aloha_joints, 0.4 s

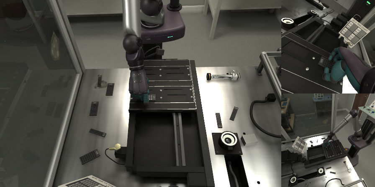R joints 36 28 22 108 24 12 -29, 568 -93 939, 3 19 -98, 99 -17 0, 17, tips 17 24 107, 18 68 108, 6 45 63, -10 42 56, -22 42 51. Torso joints 654. Base. Camera 1159 -148 1706, -63 3 -78, 12 99 -6
[0.633, 0.488, 0.386, 1.880, 0.420, 0.202, -0.500, 0.18, 0.017, 0.024, 0.107, 0.018, 0.068, 0.108, 0.006, 0.045, 0.063, -0.010, 0.042, 0.056, -0.022, 0.042, 0.051, 0.654, 0.000, 0.000, 0.000]

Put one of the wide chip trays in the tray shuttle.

[0.625, 0.492, 0.380, 1.884, 0.415, 0.190, -0.498, 0.01, 0.017, 0.031, 0.104, 0.019, 0.059, 0.104, 0.006, 0.045, 0.063, -0.010, 0.042, 0.057, -0.022, 0.042, 0.051, 0.654, 0.000, 0.000, 0.000]
